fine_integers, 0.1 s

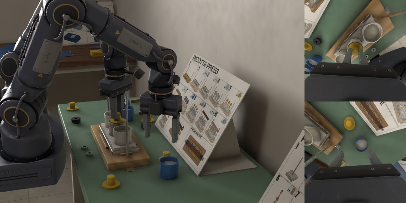R 429 -280 122, 1 0 -100, 76 -65 0, 74. L 349 -61 119, 1 0 -100, -77 -64 0, 20. Base. Camera 61 -1455 645, 26 91 -32, 96 -28 0
42923,-28035,12232,-28496,-13222,-92,7376,34940,-6066,11927,-28467,13263,-89,2042,0,0,0

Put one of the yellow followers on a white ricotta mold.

42919,-28016,12240,-28495,-13218,-93,7376,34931,-6098,11029,-28465,13272,-98,1000,-12,-1,-3
